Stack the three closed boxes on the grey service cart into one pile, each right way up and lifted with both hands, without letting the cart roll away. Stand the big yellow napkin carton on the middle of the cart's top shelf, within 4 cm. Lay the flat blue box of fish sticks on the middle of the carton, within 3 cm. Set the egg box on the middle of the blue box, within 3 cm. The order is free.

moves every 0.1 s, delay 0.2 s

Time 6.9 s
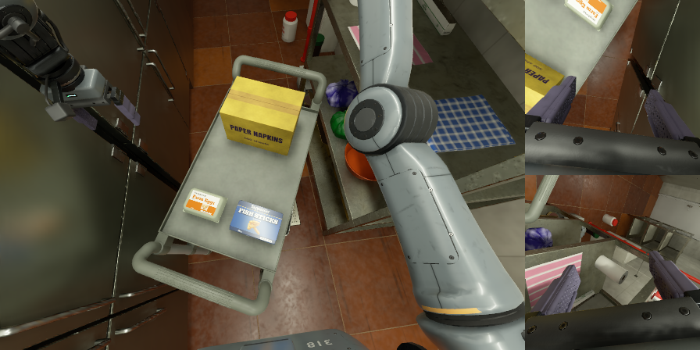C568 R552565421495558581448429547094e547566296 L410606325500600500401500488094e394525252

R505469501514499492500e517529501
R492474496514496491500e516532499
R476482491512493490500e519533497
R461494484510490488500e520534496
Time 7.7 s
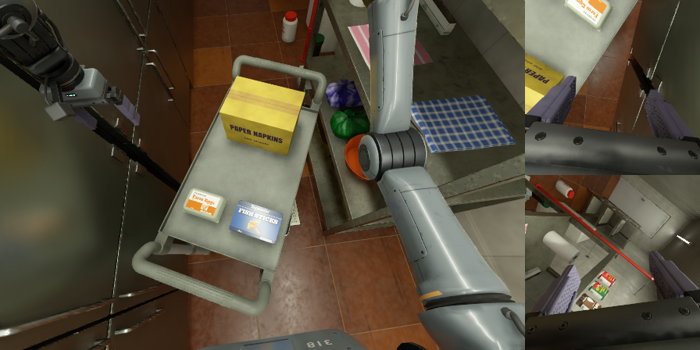C568 R539551415492529595424436513094e562591295 L410606325500600500401500488094e394525252

R438576450493484484500e521530486
R446584443491484484500e519528485
R455588438490485485500e518525485
R467588436489486486500e517523484
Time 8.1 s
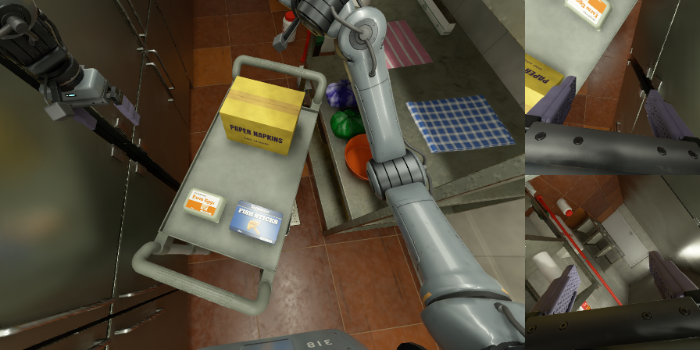C568 R511580394478539590410456497094e571605290 L410606325500600500401500488094e394525252

R477584436489488486500e515520485
R486575439490489487500e513517486
R493565443490491489500e511515487
R498554450491493491500e509511489
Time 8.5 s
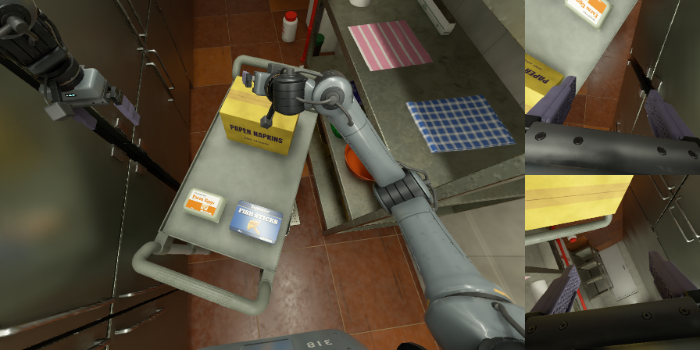C568 R498618366472557577404476484094e580615283 L409606325500600500401500488094e394525252

R500543460493494492500e507509491
R502531470495495494500e505507493
R502518481497497497500e503504496
R501508492
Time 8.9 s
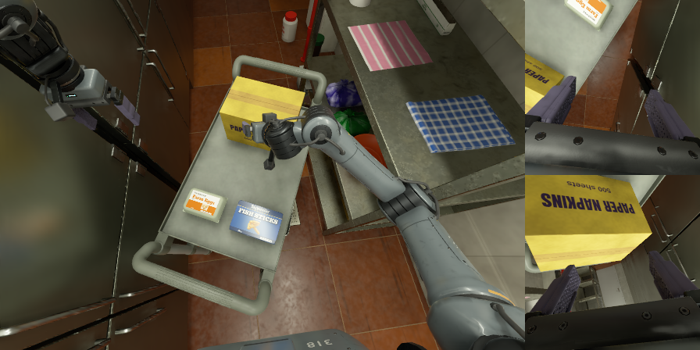C568 R497640345473569568404486476094e585620278 L409606325500600500401500488094e394525253

R500502499499500499500
hold
L500500500
hold
